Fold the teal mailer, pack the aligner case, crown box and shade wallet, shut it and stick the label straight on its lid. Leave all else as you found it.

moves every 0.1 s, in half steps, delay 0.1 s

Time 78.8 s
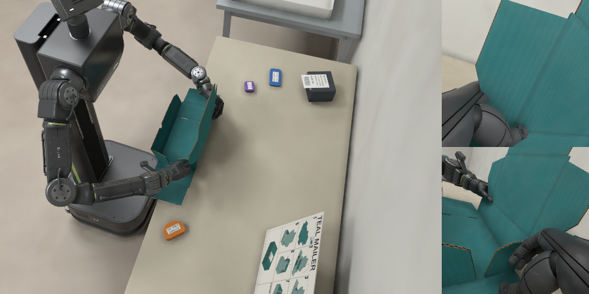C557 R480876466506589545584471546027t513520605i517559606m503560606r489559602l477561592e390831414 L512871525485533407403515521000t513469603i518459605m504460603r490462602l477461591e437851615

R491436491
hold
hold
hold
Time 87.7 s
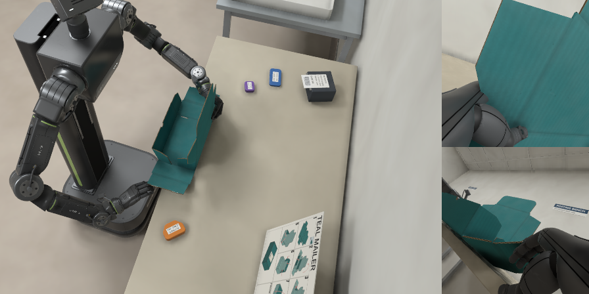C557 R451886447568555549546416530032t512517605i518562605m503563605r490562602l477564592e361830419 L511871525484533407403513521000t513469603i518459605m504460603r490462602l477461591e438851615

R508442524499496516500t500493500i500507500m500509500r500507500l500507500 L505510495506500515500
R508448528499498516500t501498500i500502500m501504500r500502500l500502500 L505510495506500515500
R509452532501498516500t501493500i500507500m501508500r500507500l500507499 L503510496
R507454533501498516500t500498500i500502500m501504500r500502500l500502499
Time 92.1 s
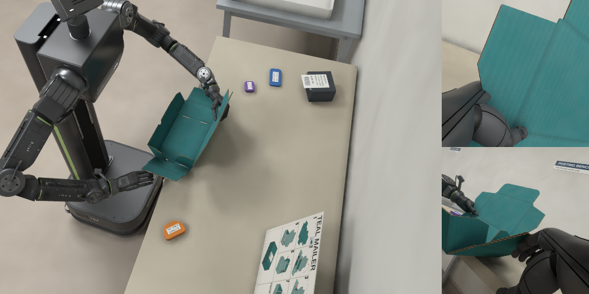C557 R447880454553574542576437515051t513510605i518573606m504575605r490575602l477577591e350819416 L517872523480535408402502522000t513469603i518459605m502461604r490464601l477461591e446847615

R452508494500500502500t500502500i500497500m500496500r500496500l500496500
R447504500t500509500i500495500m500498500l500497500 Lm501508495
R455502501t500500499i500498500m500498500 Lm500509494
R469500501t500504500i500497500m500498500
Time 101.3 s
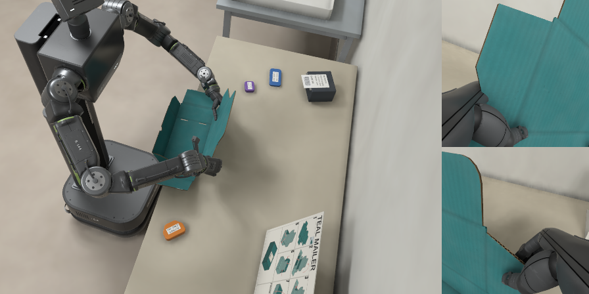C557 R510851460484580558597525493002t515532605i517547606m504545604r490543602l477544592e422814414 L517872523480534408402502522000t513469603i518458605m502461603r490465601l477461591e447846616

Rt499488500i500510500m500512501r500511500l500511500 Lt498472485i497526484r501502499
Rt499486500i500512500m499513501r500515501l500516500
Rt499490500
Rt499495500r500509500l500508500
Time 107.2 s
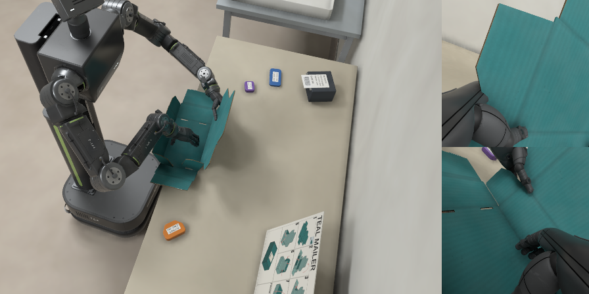C557 R483885501500600500598500521080t513490603i518589604m503590605r489590602l477585587e424835430 L517872523481535408402502522000t513469603i517458605m503461604r491464600l477461591e447846616

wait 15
R498510498500498500500
R499522496500496500500
R499530496
R498528498 L496498501
R498520500500498500500 L491496503500498500500
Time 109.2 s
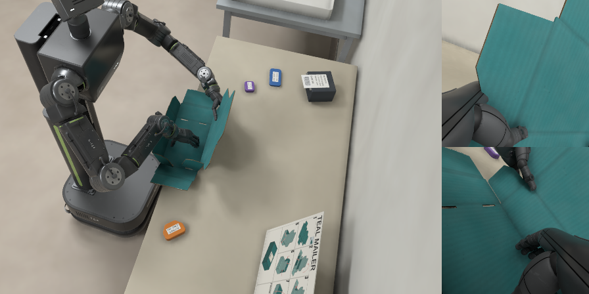C557 R484888501500600500597500523080t513490603i518589604m503590605r489590602l477585587e423835430 L517872523481535408402502522000t513469603i517458605m503461604r491464600l477461591e447846616

R498512500 L483494503
R498510500 L479496503498498500500
L477500504t497471484m501504497
L477504504
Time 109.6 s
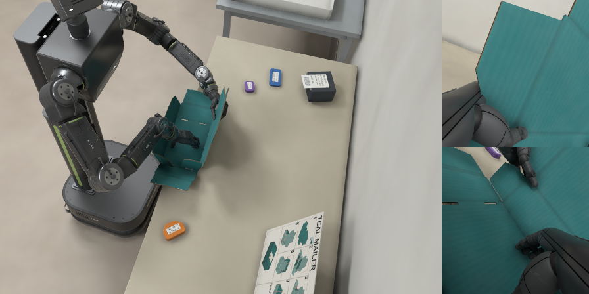C557 R484889501501600500597499523080t513489603i518589604m503590604r489590602l477585587e423836430 L515871524482534408402502520000t512469603i517459605m503460604r491463601l477461591e446846618

L477508504500500500500
L483510503
R498504500 Lm501506497r500503498
R500486500m501499502 Lr500504498l502500500
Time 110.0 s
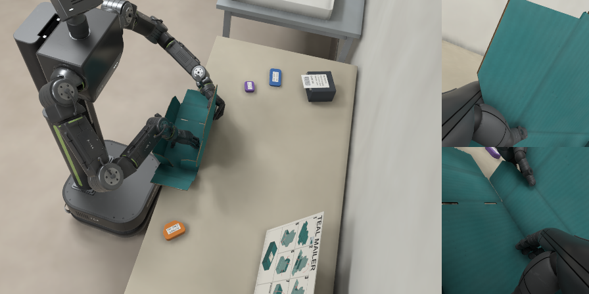C557 R484889501502600500597498523080t513489603i518589604m503590604r489590602l477585587e423836430 L512871524482534408402503520000t512469603i518459605m503459604r490461601l477461591e444846619

R500462500502500502500t500507501i500494501m501495501r500497500l500497502
R497442493509494493500t500513501i500488501m500489500r500491500l500492504 Lt505468481i498519489m502508495r501503499l499500500
R492430487519490483500t500515501i500485501m500489500r500488500l500489504
R485430479526486474500t500513500i500488500m500489500r500488500l500490503
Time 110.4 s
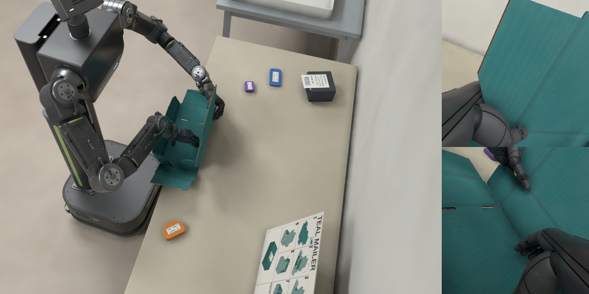C557 R484885501502600501597498524075t513496604i518583605m504585606r489586602l477582589e423834429 L512871524482534407402503520000t513469603i518459605m503460604r490461601l479461591e444846619

R482432475531486468500t500512500i500488500m500488500r500488500l500489501 Lt502470482i498521488m500509495r500504498l501500500
R476436472534484467500t500513500i500488500m500488500r500488500l500488500e421468437
R472440469534484467500t500509500i500488500m500488500r500488500l500490500e414466440
R465446466532484467500t500504500i500495500m500489500r500489500l500496500e407468447
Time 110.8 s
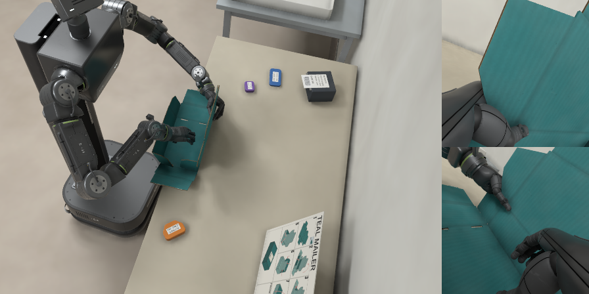C557 R482874498516597517593479529044t513512605i518566605m504570606r489571602l477567592e413830419 L512872524482534408402503520000t515468603i517458605m504459604r489460602l478460591e443846619

R461452464532484467500t500503500i500496500m500494500r500495500l500498500e400472456 Lt501470483r502505498l499500500
R456456461532484465500t500503500m500496500r500496500e390476464
R450462460530484464500t500500499i500499500m500499500
R442468456530482462500t501514497i500492498m500495499
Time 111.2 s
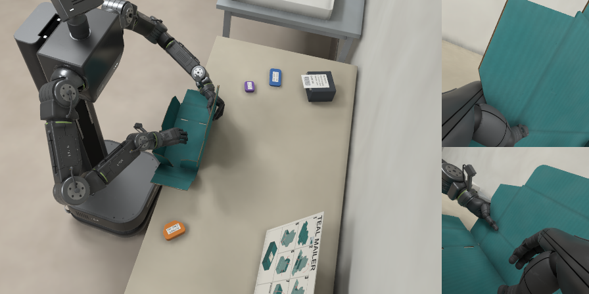C557 R477865492532588536585457531030t513518605i517559605m504560606r489561602l477561592e397826411 L512872524482534408402503520000t515468603i517458605m504459604r490461602l477460591e443846619

R434474455528482462500t500502500i500499500m500499500
R425482450524480461500t500507499i500497499m500498499
R416494444518482462500t499495501i500504501m500501500
R405512434508484461500 Lt500471483r500505497
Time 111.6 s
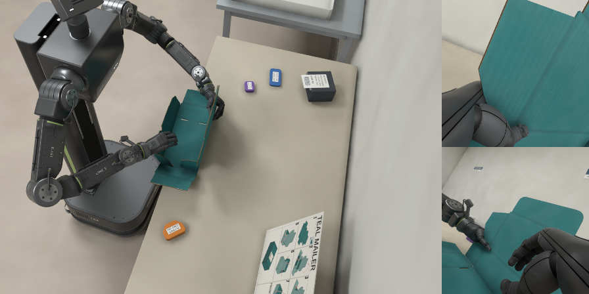C557 R468859486544572553570435530020t513524604i518556605m504558605r489559602l477561592e376826412 L512872524482534408402503520000t515468603i517458605m504459604r490460602l477460591e443846619

R398530427500488464500
R401550420491492468500
R410566415486498475500 Lr502506497
R425578411485502481500 L496508499502500502500
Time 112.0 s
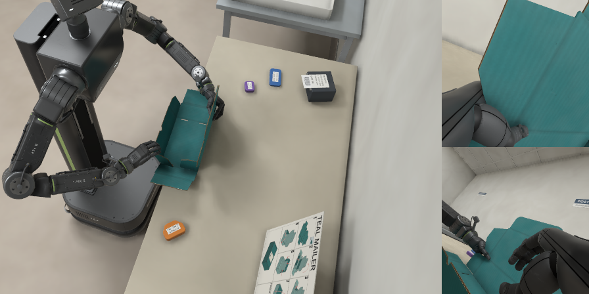C557 R453862475553561558553422534025t512520604i518559605m504558605r489559602l477561592e354827420 L512872524482534408402503520000t515468603i517458605m504459604r489461602l477460591e443846619

R440586407488506486500
R454590404494508489500
R473592401500510488500
R503590403506512485500
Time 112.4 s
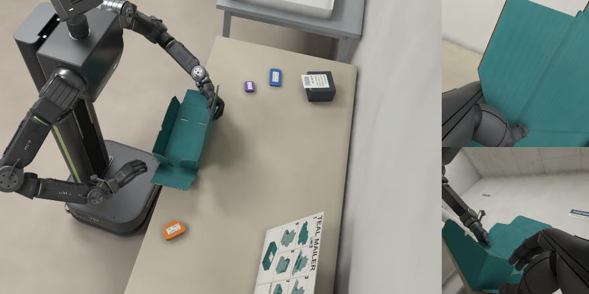C557 R443875460560559553546420538026t512520604i518559605m504558605r489559602l477561592e346828425 L512872524482534408402503520000t515468603i517458605m504459604r490460602l477460591e444845619

R530584412511514483500 Lt499471483r501505497
R534558439510510487500
R523532467
hold
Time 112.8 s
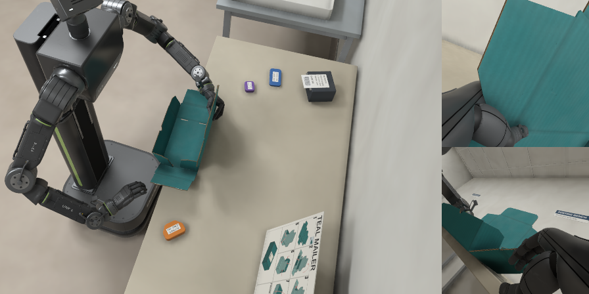C557 R445888445569551552541414531026t512520604i518559605m504558605r489559602l477561592e354839430 L512872524482534408402502520000t515468603i517458605m504459604r491460602l477460591e444845619

hold
hold
hold
R520494499
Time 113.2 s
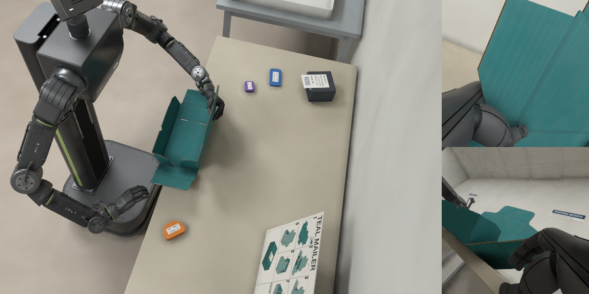C557 R447889444569550552540413530026t512520604i518559605m504558605r489559602l477561592e356841431 L512872524482534408402502520000t515468603i517458605m504459604r491460602l477460591e444845619

R539490498 L496510499
R555486499
R557482499t500498500i500502500m500503500r500502500l500502500
R544468505499500504500 Lt498471484i498521489
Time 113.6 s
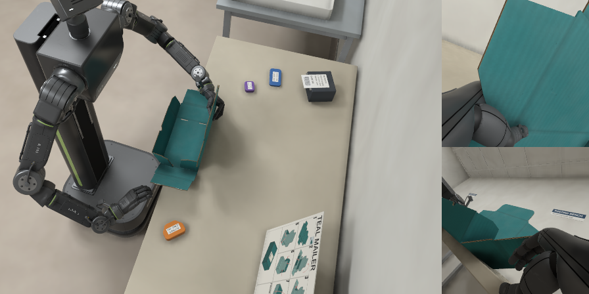C557 R452888443569550552540413530026t512520604i518559605m504558605r489559602l477561592e359841430 L512872524482534408402502520000t515468603i517458605m504459604r491460602l477460591e444846619

R524452512497498508500t500497500i500503500r500502500l500502500
R509442518496496510500t501497500i500503500m500502500r500502500l500502500
R503438521496496510500t501497500m500502500r500502500l500502500
R502442525498496512500t500496500i500503500m500504500r500504500l500504500
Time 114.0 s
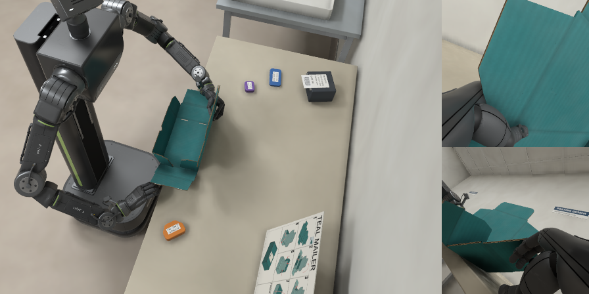C557 R457882445567553552543415531031t512517604i518562605m504561605r489562602l477563592e360839427 L512872524482534408402502520000t515468603i518458605m504459604r491460602l477460591e444846619

R502446529500496512500m500503500r500503500l500503500
R501452533500496514500t500495500i500505500m500505500r500505500l500505500
R501458533500498514500t500498500i500502500m500502500r500502500l500502500
R503462535500498514500t500494500i500506500m500505500r500505500l500504500
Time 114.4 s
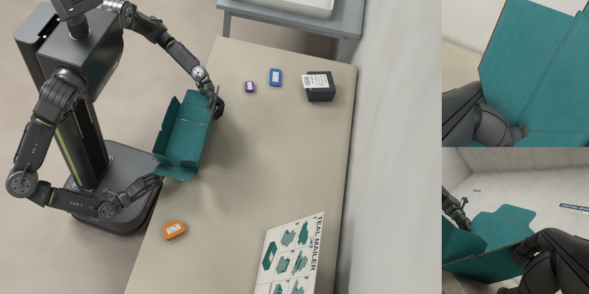C557 R457873449562558552548419533039t512513604i518565605m504566605r489566602l477568592e356832422 L512872524482534408402502520000t515468603i518458605m504459604r491460602l477460591e444846619

R503466535500498514500t500498500i500503500m500502500r500502500l500502500
R502470537500500514500t500494500i500508499m500506500r500506500l500505500
R500474536500500512500i500508499
R500484526
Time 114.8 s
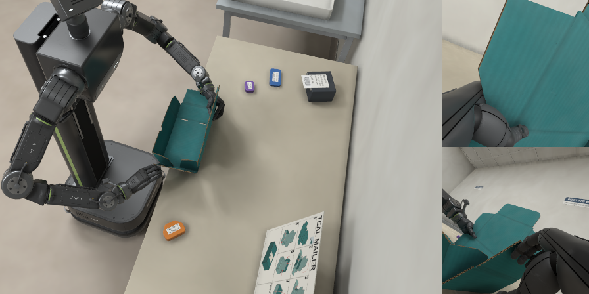C557 R457868454557563553554423534048t512509604i517570605m504570605r489570602l477572592e356826418 L512872524482534408402502520000t515468603i518458605m504459604r491460602l477460591e444846619

R500490514499500504500i500505500l500501500
Lt497472484
Ri500502500
Ri501500500
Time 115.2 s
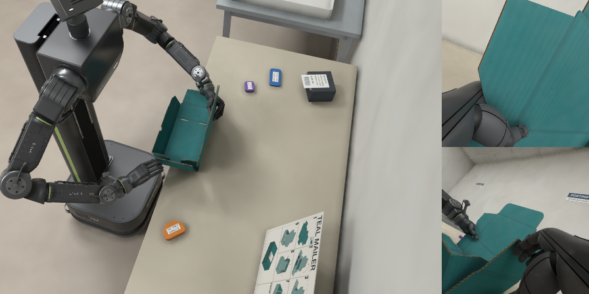C557 R457866457555565552557425534056t512506604i517577605m504573605r489574602l477575592e356824416 L512872524482534408402502520000t515468603i518458605m504459604r491460602l477460591e444846619

Ri501499500
hold
R500500502i500498500
R501500504
Ri500498501
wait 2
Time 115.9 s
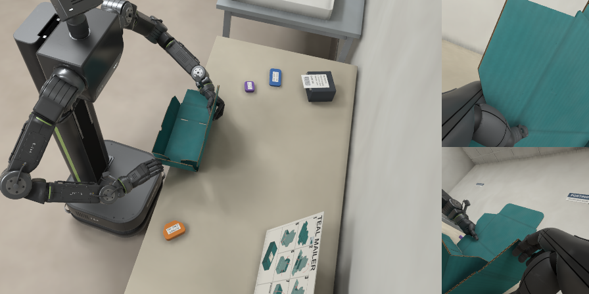C557 R457866458555565552557425534055t512506604i518574605m504573605r489574602l477575592e356824417 L512872524482534408402502520000t514468603i518458605m504459604r491460602l477460591e444846619

hold
hold
R501492516499502506500t500497500i500503499m500503500r500503500l500503499
R503484531500502510500
R503480543500504514500t500494500i500507499m500505500r500505500l500505498
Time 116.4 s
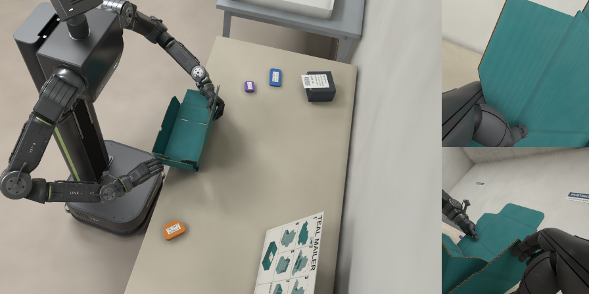C557 R458865459554566552559426533057t512504604i518574605m504575605r489575602l477577591e356824416 L512872524482534408402502520000t514468603i518458605m504459604r491460602l477460591e444846619

R501480547500506514500t500498500i500505500m500501500r500501500l500501500 Lt496472484r500505497
R501484547500508512500t500494500i500509500m500505500r500506500l500504498
R499488544502510512500t500499500i500505500m500502500r500502500l500501500
R499492544502512511500t500494500i500509499m500507500r500507500l500505497
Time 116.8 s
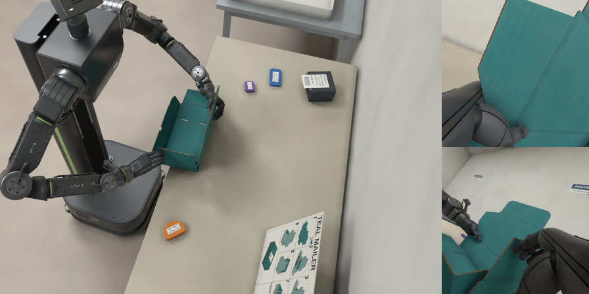C557 R458863466550570550565431531068t512499604i517581605m503579605r489580602l477580590e357821414 L512872524482534408402502520000t514468603i518458605m504459604r490460601l477460591e444846619

R499494544502514511500t500498500i501505499m500503500r500502500l500502499
R499498542502514511500t500493500i501508498m500507500r500507500l500505497
R500500540503514509500t500497500i501504499m500502500r500502500l500502499
R499504542503518505500t501494499i501507497m500506500r500506500l499505498
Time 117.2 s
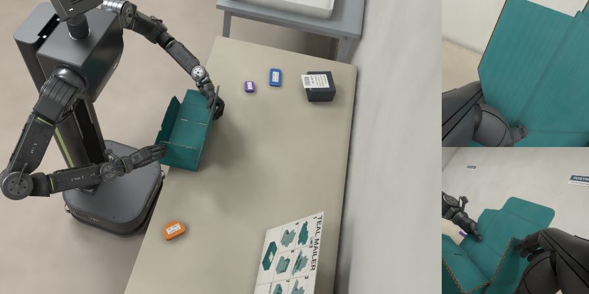C557 R458862473550573547571435525080t512494604i518589604m503585605r489586603l477584587e357823415 L512872524482534408402502520000t514468603i518458605m504459604r489460601l477460591e444846619

R499506544504518501500 L494510501r502506497
R501506535502516498500 L490510500499500496500
Ri501502499 L488510502498500489500
L484510501497502483500r500505497
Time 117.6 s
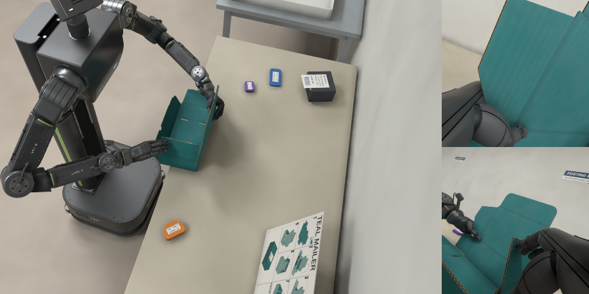C557 R458863478554572544574435517080t513489603i518591604m503589605r489590603l476588586e354829421 L512872524483534407402504520000t514468603i518458605m504459604r491460601l477460591e443846619

L484510501497500481500
L488510502
L492510501t504470482r500503499
Ri501502499
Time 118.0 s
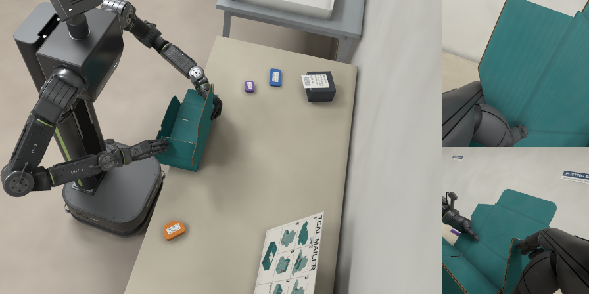C557 R458863479554572543574434516080t513489603i518590604m503590605r489590603l476588585e353831423 L510871525486533407403513519000t514468603i518458605m504459604r490460601l477460591e437850616

hold
Lt502470482r501504498
hold
R502506511500502498500
R506512529501506492500
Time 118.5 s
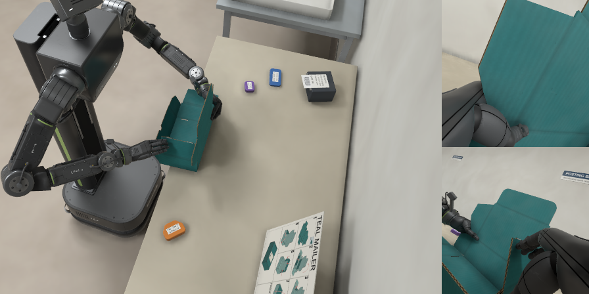C557 R458863479554572543574434516080t513489603i518590604m503590605r489590603l476588585e353831423 L510872525486533407403514519000t516468603i518458605m504459604r489460602l477460591e436850616

R510524542501508482500
R513534549500508472500
R512534540498508471500t500503501i500499500m500499500r500497500l500498501
R509526530498506477500t500512503i500494502m500497500r500495500l501496502
